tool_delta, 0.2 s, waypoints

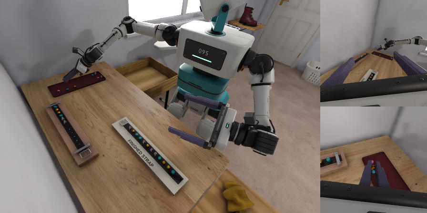R -525 592 834, -77 62 -14, -18 0 98, 13. L 101 389 391, -88 7 46, 42 -33 85, 128. Base. Camera 692, 5 68 73, 100 -8 0

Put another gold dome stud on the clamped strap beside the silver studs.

R496441491509500493487 L500500500 B500500500
